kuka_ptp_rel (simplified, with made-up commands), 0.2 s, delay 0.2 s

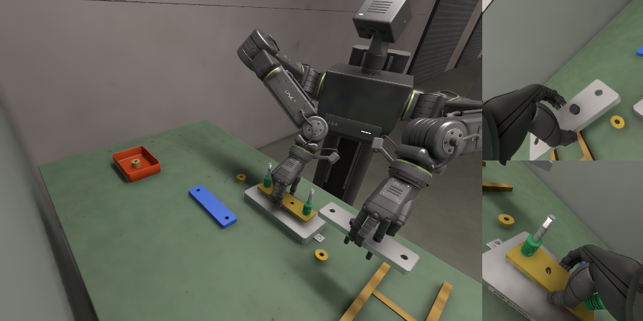R joints 121 21 -129 113 68 -65 115, 520 -78 902, 0 1 -100, 96 -29 0, 44, tips 13 10 105, 20 67 106, 5 67 106, -9 36 47, -18 35 43. L joints 112 32 -108 81 89 -55 35, 646 120 1010, 0 0 -100, -95 30 0, 43, tips 12 -11 105, 21 -67 106, 6 -67 105, -8 -36 47, -18 -35 42. Torso joints 640. Camera 1062 68 1368, -74 -40 -54, -51 86 7

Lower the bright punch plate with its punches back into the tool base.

R: PTP_REL {A1 0.08, A2 0.03, A3 0.05, A4 -0.16, A5 0.18, A6 0.03, A7 -0.26}
R: GRIP(49.7)
R: SET_thumb({thumb_x 0.0, thumb_y -2.0, thumb_z 0.1})
R: SET_index({index_x 0.1, index_y 2.5, index_z 0.1})
R: SET_middle({middle_x 0.0, middle_y 2.4, middle_z 0.2})
L: PTP_REL {A1 -0.02, A2 -0.03, A3 0.01, A4 -0.07, A5 0.03, A6 0.00, A7 -0.04}
L: GRIP(28.2)
L: SET_thumb({thumb_x 0.9, thumb_y -0.2, thumb_z -0.1})
